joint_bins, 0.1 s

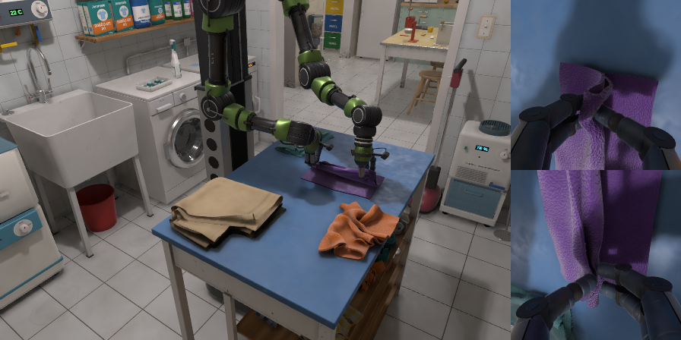R joints -2 -14 103 62 -89 90, 368 -61 927, -1 38 -93, 1 -93 -38, 0, tips 0 -7 142, 12 10 145, -12 9 145. L joints -32 27 61 12 -74 120, 569 -49 924, 9 38 -92, 4 -92 -38, 0, tips 0 6 140, 12 -9 144, -12 -9 144. Torso joints 780. Base. Camera 916 -1221 1638, -51 70 -51, 82 57 -3

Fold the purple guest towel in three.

134 129 122 131 125 121 0 128 128 128 128 128 128 128 128 128 126 132 117 124 134 130 0 128 128 128 128 128 128 128 128 128 128 128 128 128
